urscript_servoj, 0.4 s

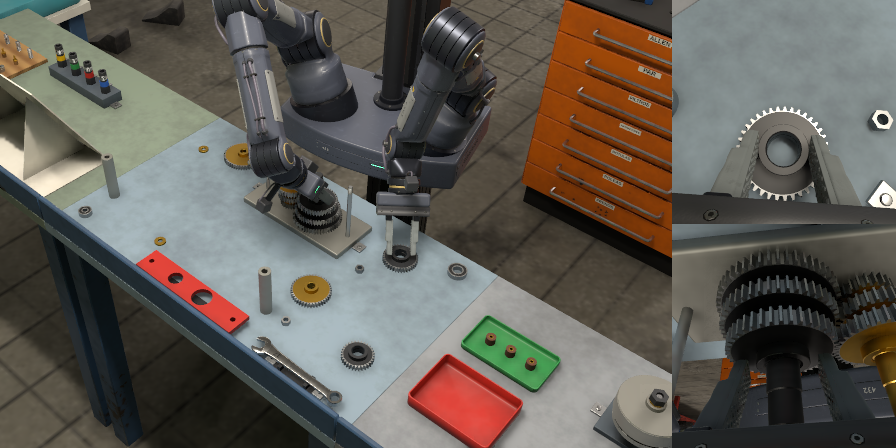R joints -15 55 6 89 0 74 41, 363 -5 91, -60 15 -78, -25 -97 0, 53. L joints -13 46 -4 143 -134 53 -13, 379 207 30, 55 27 -79, 44 -90 0, 39. Torso joints 576. Base. Camera 1572 600 1246, -67 -31 -68, -44 90 3
servoj([-0.2676, 0.9563, 0.1041, 1.5537, 0.0057, 1.2884, 0.7205]) # right
rq_move(132) # right
servoj([-0.2196, 0.8103, -0.0635, 2.4896, -2.3334, 0.9309, -0.2254]) # left
rq_move(164) # left
set_torso([0.576])
set_base([0.000, 0.000, 0.0000])

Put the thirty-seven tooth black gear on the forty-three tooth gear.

servoj([-0.2623, 0.9490, 0.1013, 1.5098, 0.0103, 1.3357, 0.7236]) # right
servoj([-0.2551, 0.7216, -0.0659, 2.5054, -2.2606, 0.8802, -0.2950]) # left
rq_move(187) # left
set_base([0.000, 0.000, -0.0002])
